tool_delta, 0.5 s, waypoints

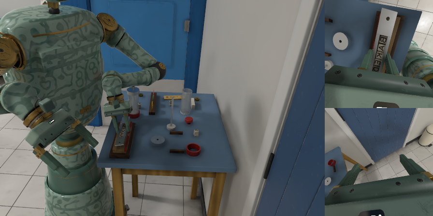R -194 450 514, 72 63 -28, -36 0 -93, 110. L -146 658 926, 21 94 -26, -98 22 1, 34. Base. Camera 717, 2 51 86, 100 -3 0

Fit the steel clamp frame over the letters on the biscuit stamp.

R500500501 L499501506481500495490 B500500500
